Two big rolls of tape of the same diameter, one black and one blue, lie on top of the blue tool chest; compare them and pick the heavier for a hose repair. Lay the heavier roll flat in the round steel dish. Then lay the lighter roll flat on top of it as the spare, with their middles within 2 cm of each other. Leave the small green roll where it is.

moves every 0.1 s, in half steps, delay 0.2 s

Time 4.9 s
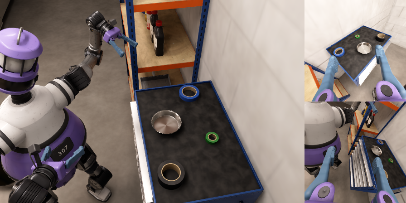C548 R426682362510544589599490493100e370717292 L472681496575542449452483414100e411731550

hold
L510504488502502500500
L526512470504502503500
L541520450507504505500
L552526434511508508493
L558528423511508508500e558452506
L557530418512508510494
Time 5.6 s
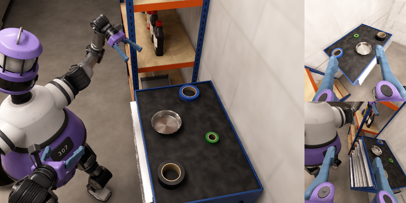C548 R426682362510544589599490493100e370717292 L480685485571548449449486415093e416725552

L555532418514510511500
L553532418512510510494
L549532415512510510500
L547534415514510511494
L546534413516510511500
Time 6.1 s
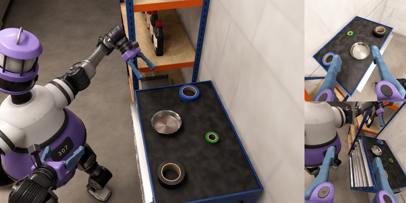C548 R426682362510544589599490493100e370717292 L495694463561561450442491419081e438709549

L546534413516512511494
L542536412514512511500
L540536411514510511494
L538536411516510511500e583480419
L536536409516512511494
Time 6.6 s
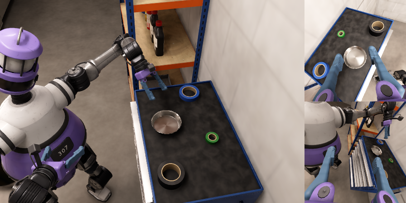C548 R426682362510544589599490493100e370717292 L507704438548575454435496424063e465701533

L534534408516512511500
L532538410514510511500
L532538410514510511500
L532538410514510511500
L533542412512510510500
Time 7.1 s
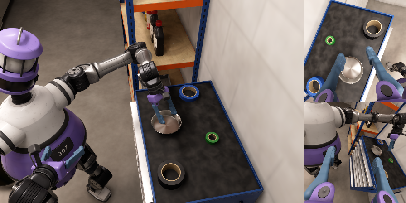C548 R426682362510544589599490493100e371717292 L517715413534586462427499431057e484697507

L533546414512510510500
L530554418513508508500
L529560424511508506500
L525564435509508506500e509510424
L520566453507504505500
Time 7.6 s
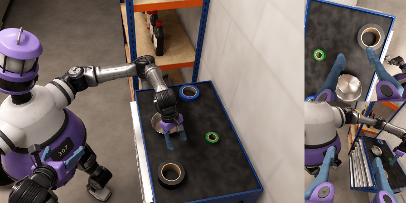C548 R426682362510544589599490493100e371717292 L525729390522593471421500438057e491698480

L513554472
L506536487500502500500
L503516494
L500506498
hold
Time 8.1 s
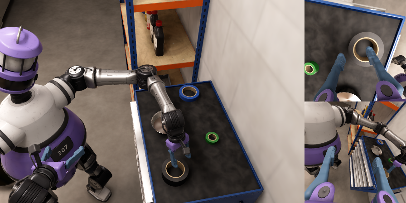C548 R426682362510544589599490493100e370717292 L528741383519595474420500440057e492702471

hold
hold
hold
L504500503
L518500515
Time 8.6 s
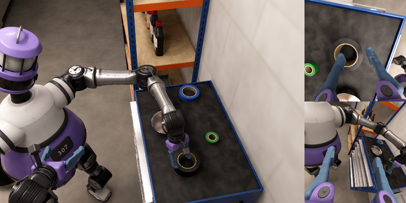C548 R426682362510544589599490493100e370717292 L528741383519595474420500440057e492702472

L534500528
L546500538
L548500541
L535500530
L521500518
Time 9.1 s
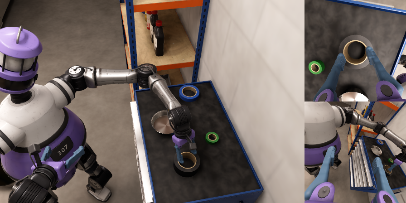C548 R426682362510544589599490493100e370717292 L536741389519595474420500440057e492702474

L511500508
hold
hold
hold
L512500510
L525500519
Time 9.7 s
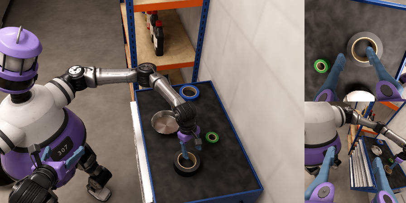C548 R426682362510544589599490493100e370717292 L541741393519595474420500440057e491702476

L525500519
L516500513
L507500505
hold
L500500500
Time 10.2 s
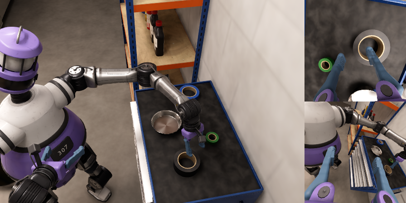C548 R426682362510544589599490493100e370717292 L545741397519595474420500440057e491702477

hold
L500504500500500500494
L498524498
L499546496500500500487
L499548496
L500538498
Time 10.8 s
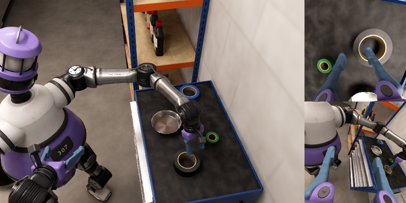C548 R426682362510544589599490493100e370717292 L545746396519595474420500440043e491705477

L500520498
L500506500
hold
L500498500500500500460
L500500500500500500460
L500500500500500500460
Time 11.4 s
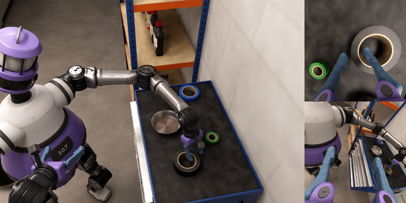C548 R426682362510544589599490493100e370717292 L545751396519595474420500440043e491707477

L500500500500500500461
hold
hold
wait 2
L497474506500498500500
L494450513500496500500
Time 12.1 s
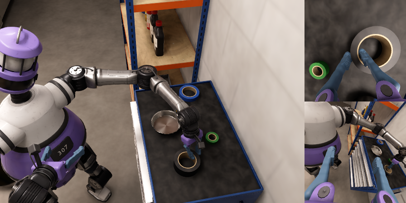C548 R426682362510544589599490493100e370717292 L545751396519595474420500440019e491707477

L484434536500486500500
L473434560500474500500
L469450576498466500500
L466470581500464502500
L466484581500464502500
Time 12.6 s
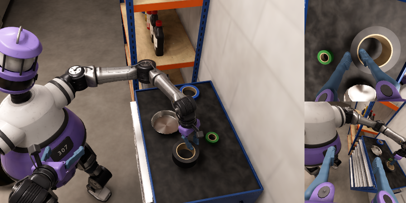C548 R426682362510544589599490493100e370717292 L541738405524594477429501430019e490701489

L466492581500464502500
L463498583500464502500
L463500585500464502500
L463500583500466502500
L466502577500472502500
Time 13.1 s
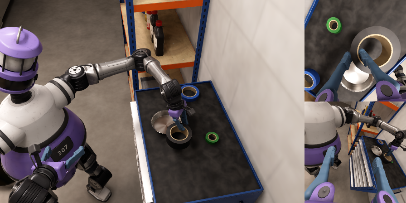C548 R426682362510544589599490493100e370717292 L532735426530594485454500411019e485701505

L474502556500482502500
L484500534500490502500
L493500515
hold
hold
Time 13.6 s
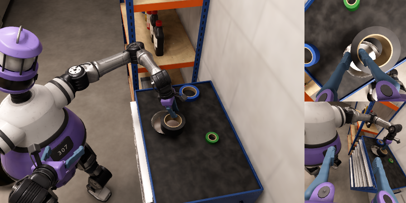C548 R426682362510544589599490493100e370717292 L525735443532595492474500403019e477702520

hold
L489498518
L477502537
L471516552
L470534554
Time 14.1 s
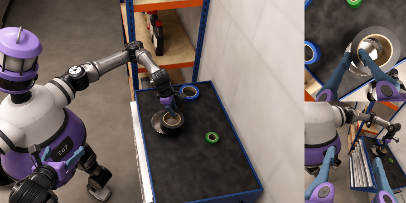C548 R426682362510544589599490493100e370717292 L522736448532594492474500403019e474702524

L480544533
L492546511
L500536502
L500526500
L498512500
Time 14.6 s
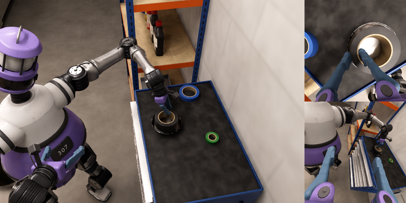C548 R426682362510544589599490493100e370717292 L518747455531595492475500403019e466704532

hold
hold
L500502500500500500511
hold
hold
hold
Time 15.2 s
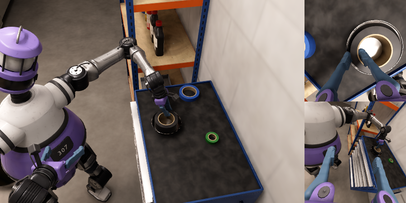C548 R426682362510544589599490493100e370717292 L518748455531595492474500403023e466704532

hold
hold
L500478500
L501454504
L517444521500496500500
L538448541500492500512
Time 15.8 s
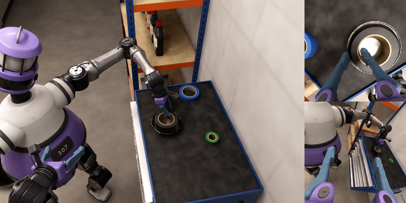C548 R426682362510544589599490493100e370717292 L518745455532595492475500403030e466704532

L555468558500488500500
L566488566500486500522
L571498571500484500500
L571504571500484500509
L567512570502484498500
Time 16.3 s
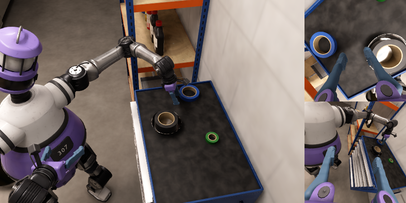C548 R426682362510544589599490493100e370717292 L533736471532595495486499401052e465703533

L566520566502486498500
L556534554500488498500
L540546541500490498500
L523540522
L507526507
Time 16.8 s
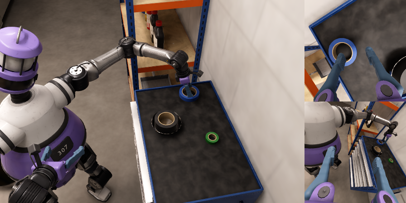C548 R426682362510544589599490493100e370717292 L549743487532595499498500400056e466704532

L500514500
hold
hold
hold
L498514498
L495530495500500500492
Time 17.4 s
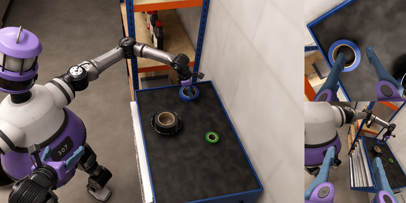C548 R426682362510544589599490493100e370717292 L550747488533594499498500400056e465704533

L494538497
L498538500500500500488
L500532500
L500524498
L500512498
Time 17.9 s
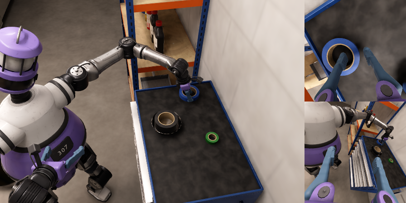C548 R426682362510544589599490493100e370717292 L549754488533594500499500400044e465705533

L500504500
hold
L500500500500500500460
L500500500500500500460
L500500500500500500460
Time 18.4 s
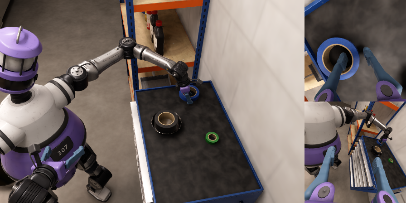C548 R426682362510544589599490493100e370717292 L549758488533594500498500400044e465705533

L500498500500500500464
hold
hold
L500500500
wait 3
L500476500
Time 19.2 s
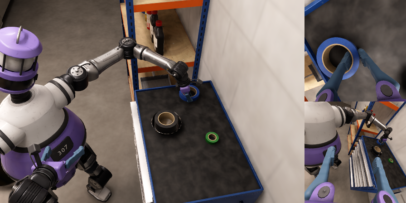C548 R426682362510544589599490493100e370717292 L549758488533594500499500400016e465705533

L498450498
L489430484500504500500
L477422468500510500500
L465432447502512500500
L453452431502514502500
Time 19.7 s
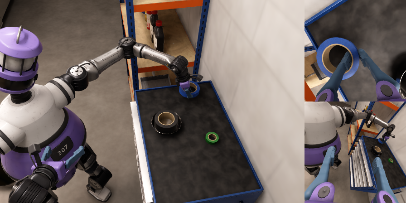C548 R426682362510544589599490493100e370717292 L547744484533594498495500400016e465704533

L447472422500514502500
L445486417500514502500
L443494417500514500500
L443500417500514500500
L450502424500512500500
